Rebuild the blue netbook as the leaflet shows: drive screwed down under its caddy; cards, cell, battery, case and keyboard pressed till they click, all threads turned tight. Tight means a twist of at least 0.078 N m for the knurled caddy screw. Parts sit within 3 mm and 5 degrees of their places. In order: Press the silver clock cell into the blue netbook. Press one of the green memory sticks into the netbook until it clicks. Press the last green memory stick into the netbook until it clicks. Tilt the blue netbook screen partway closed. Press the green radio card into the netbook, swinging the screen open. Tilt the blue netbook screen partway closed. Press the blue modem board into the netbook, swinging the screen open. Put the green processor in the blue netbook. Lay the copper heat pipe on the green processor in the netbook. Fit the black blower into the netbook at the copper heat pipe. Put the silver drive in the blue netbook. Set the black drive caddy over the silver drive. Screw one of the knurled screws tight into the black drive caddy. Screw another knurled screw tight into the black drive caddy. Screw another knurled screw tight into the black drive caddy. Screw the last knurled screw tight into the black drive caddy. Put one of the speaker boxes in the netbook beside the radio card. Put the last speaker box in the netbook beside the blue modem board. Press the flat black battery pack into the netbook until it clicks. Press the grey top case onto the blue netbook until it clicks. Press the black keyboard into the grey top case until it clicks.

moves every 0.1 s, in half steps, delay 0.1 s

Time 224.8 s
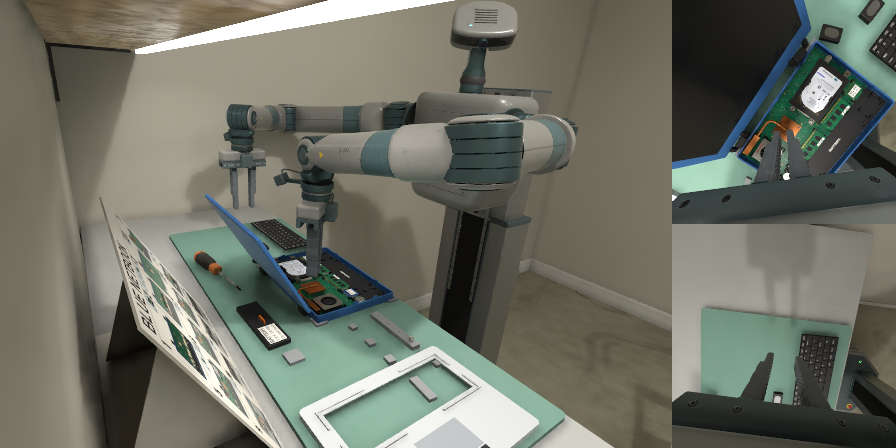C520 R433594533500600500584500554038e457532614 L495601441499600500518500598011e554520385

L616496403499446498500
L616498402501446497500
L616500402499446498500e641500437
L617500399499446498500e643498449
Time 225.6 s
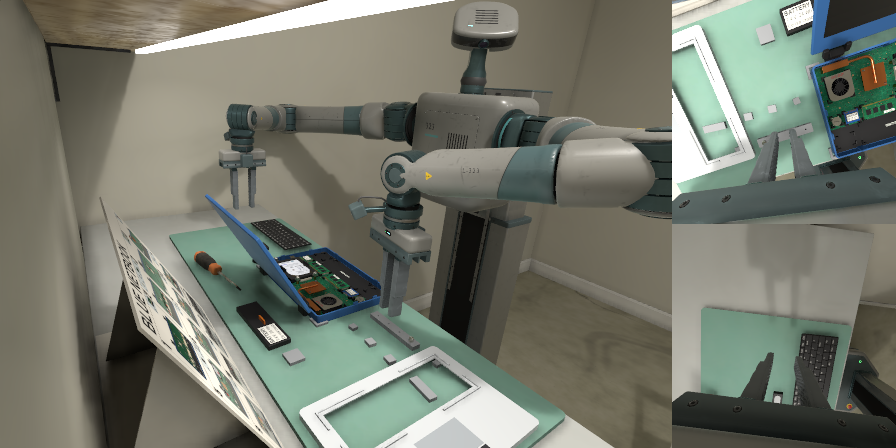C520 R434594533500600500584500554038e457532614 L534602408500600500455500589020e602519363

L548530462499480498500
L523518481500490500500
hold
hold
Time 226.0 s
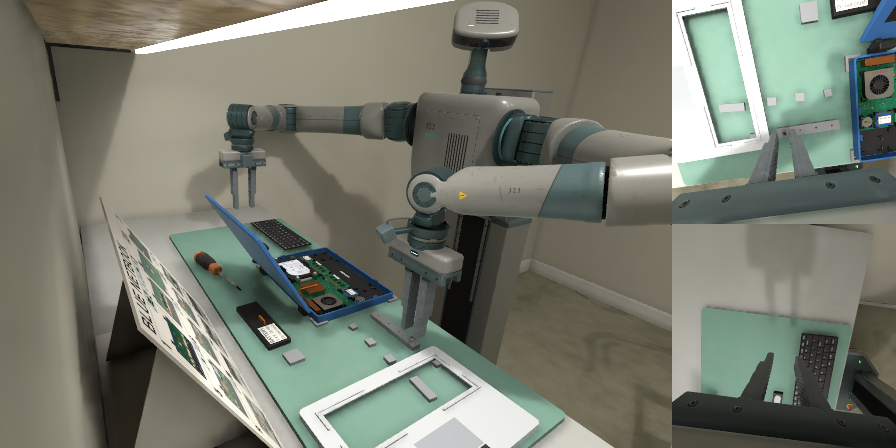C520 R434594533500600500584500554038e457532614 L542606401500600500444500583020e616523362

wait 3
L501500502
hold
hold
L501498502
hold
hold
L501508502
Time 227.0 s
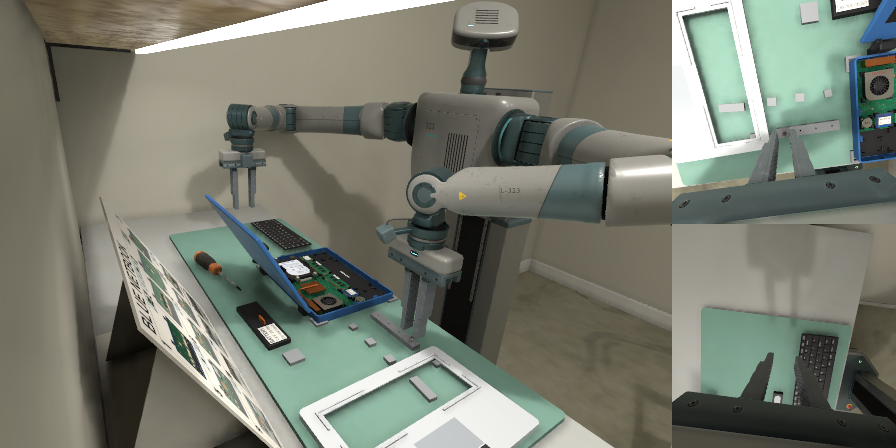C520 R434594533500600500584500554038e457532614 L542607401500600500444500583020e616523362

L503518501
L503524503
L503520501
L501512502
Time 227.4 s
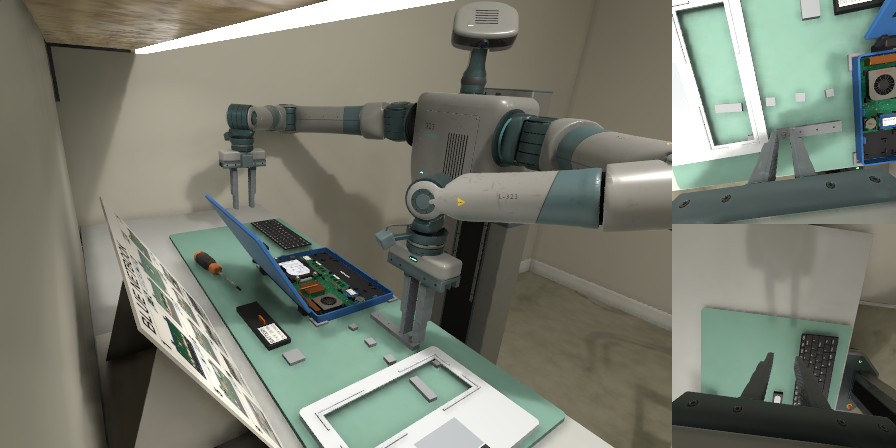C520 R434594533500600500584500554038e457532614 L542610401500600500444500583020e616524362

hold
hold
hold
L502498499500500500480
hold
